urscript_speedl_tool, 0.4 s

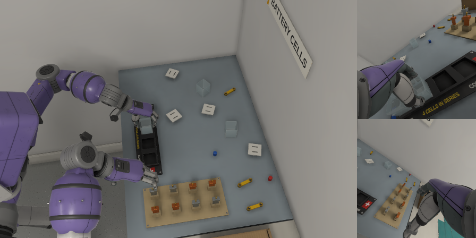R -165 889 413, 0 100 0, 99 0 10, 96, tips 15 -12 123, 21 106 124, 4 106 125, -13 107 122. L -178 1125 774, 2 100 -1, -99 2 -15, 43, tips 15 -16 124, 23 -74 126, 6 -74 125, -10 -43 55. Base. Camera 1179, -3 82 58, 100 4 0

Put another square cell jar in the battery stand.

speedl(in_tool([0.000, 0.000, 0.000, 0.00, 0.00, 0.00]), a=5) # right
rq_move(0) # right
set_thumb([0.000, 0.000, 0.000]) # right
set_index([0.000, 0.000, 0.000]) # right
set_middle([0.000, 0.000, 0.000]) # right
set_ring([0.000, 0.000, 0.000]) # right
speedl(in_tool([-0.001, 0.000, 0.002, 0.00, 0.00, 0.00]), a=5) # left
rq_move(124) # left
set_thumb([-0.004, 0.056, 0.010]) # left
set_index([0.003, -0.032, 0.004]) # left
set_middle([-0.001, -0.032, 0.006]) # left
set_ring([0.000, 0.000, 0.000]) # left
set_base([0.000, 0.000, 0.000])
